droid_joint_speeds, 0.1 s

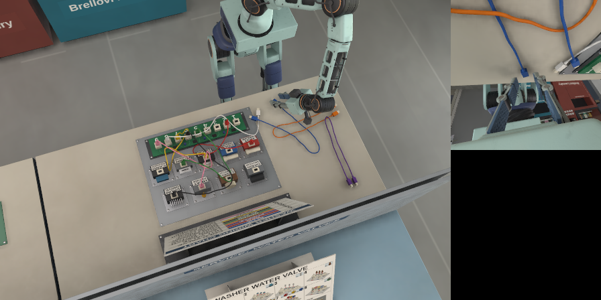R joints -34 52 -33 106 14 67 150, 336 1 40, -59 -25 -77, 40 -92 -1, 40. Torso joints 392. Base. Camera 1022 -540 1550, -33 15 -93, 34 94 3

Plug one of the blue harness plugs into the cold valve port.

[-0.03, -0.24, -0.05, 0.05, -0.13, 0.16, 0.04, 0.82, 0.005, 0.000, 0.000, 0.00]
